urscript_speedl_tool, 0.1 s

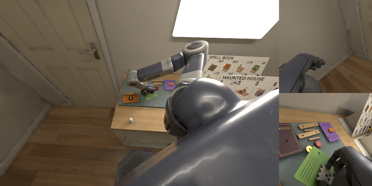R 59 549 435, 0 100 0, 88 0 48, 16, tips 17 23 107, 18 64 109, 6 45 63, -10 43 55, -22 42 51. L -478 329 -125, -14 93 33, 91 25 -32, 96, tips 15 12 123, 21 -106 124, 4 -106 125, -13 -107 122, -28 -104 102. Base. Head -41 52. Camera 627, 0 79 62, 100 0 0

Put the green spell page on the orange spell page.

speedl(in_tool([0.084, -0.074, -0.005, -0.03, 0.03, -1.18]), a=5) # right
rq_move(253) # right
set_thumb([0.000, 0.000, 0.000]) # right
set_index([0.000, 0.000, 0.000]) # right
set_middle([0.000, 0.000, 0.000]) # right
set_ring([0.000, 0.000, 0.000]) # right
set_little([0.000, 0.000, 0.000]) # right
speedl(in_tool([0.000, 0.000, 0.000, 0.00, 0.00, 0.00]), a=5) # left
rq_move(0) # left
set_thumb([0.000, 0.000, 0.000]) # left
set_index([0.000, 0.000, 0.000]) # left
set_middle([0.000, 0.000, 0.000]) # left
set_ring([0.000, 0.000, 0.000]) # left
set_little([0.000, 0.000, 0.000]) # left
set_base([0.000, 0.000, 0.00])
set_head([0.00, 0.00])
